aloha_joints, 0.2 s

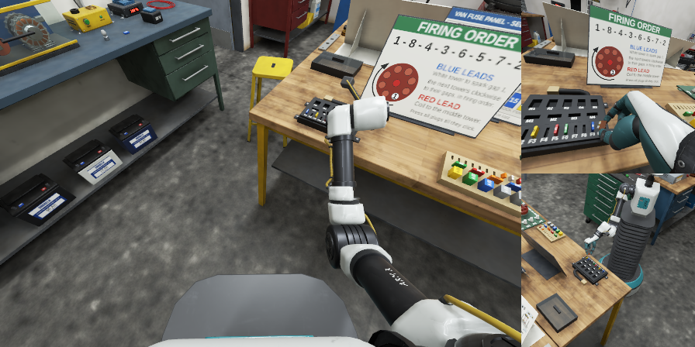R joints 37 4 90 -23 -78 63, 637 -329 78, 45 10 -89, 48 -87 14, 6, tips 15 32 124, 16 61 125, 7 45 63, -10 42 56, -22 41 51. Torso joints 301. Base. Camera 102 -4 531, 59 -1 -81, -1 -100 0
[0.641, 0.072, 1.575, -0.400, -1.367, 1.094, 0.07, 0.015, 0.032, 0.124, 0.016, 0.061, 0.125, 0.007, 0.045, 0.063, -0.010, 0.042, 0.056, -0.022, 0.041, 0.051, 0.301, 0.000, 0.000, 0.000]

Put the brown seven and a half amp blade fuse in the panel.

[0.710, 0.043, 1.488, -0.449, -1.405, 0.966, 0.00, 0.016, 0.043, 0.121, 0.017, 0.051, 0.122, 0.007, 0.045, 0.063, -0.010, 0.042, 0.056, -0.022, 0.041, 0.050, 0.301, 0.000, 0.000, 0.000]
